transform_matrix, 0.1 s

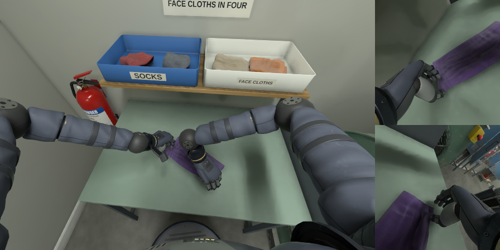R 341 -121 853, 0 0 -100, -76 -65 0, 28, tips 15 25 124, 21 68 125, 4 69 125, -13 69 122, -27 71 109. L 495 52 848, 3 -3 -100, -75 66 -4, 30, tips 15 -24 124, 21 -69 126, 4 -69 125, -12 -70 121, -28 -72 109. Base. Head -6 52. Camera 125 -7 1489, 62 -6 -78, -10 -100 0
right matrix: 0.651 -0.759 0.002 0.341 -0.759 -0.651 0.003 -0.121 -0.001 -0.003 -1.000 0.853; gripper: 0.028; thumb: 0.015 0.025 0.124; index: 0.021 0.068 0.125; middle: 0.004 0.069 0.125; ring: -0.013 0.069 0.122; little: -0.027 0.071 0.109
left matrix: -0.664 -0.747 0.033 0.495 -0.747 0.664 -0.029 0.052 0.000 -0.044 -0.999 0.848; gripper: 0.030; thumb: 0.015 -0.024 0.124; index: 0.021 -0.069 0.126; middle: 0.004 -0.069 0.125; ring: -0.012 -0.070 0.121; little: -0.028 -0.072 0.109
base: 0.000 0.000 0.000
head: -0.098 0.900

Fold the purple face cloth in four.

right matrix: 0.638 -0.770 0.006 0.341 -0.770 -0.638 0.002 -0.120 0.002 -0.006 -1.000 0.853; index: 0.021 0.069 0.125; middle: 0.004 0.068 0.125; ring: -0.012 0.069 0.122
left matrix: -0.665 -0.746 0.032 0.495 -0.747 0.664 -0.029 0.052 0.001 -0.043 -0.999 0.849; gripper: 0.032; thumb: 0.015 -0.022 0.124; index: 0.021 -0.072 0.126; middle: 0.004 -0.072 0.125; ring: -0.012 -0.072 0.121; little: -0.028 -0.074 0.109
head: -0.101 0.899
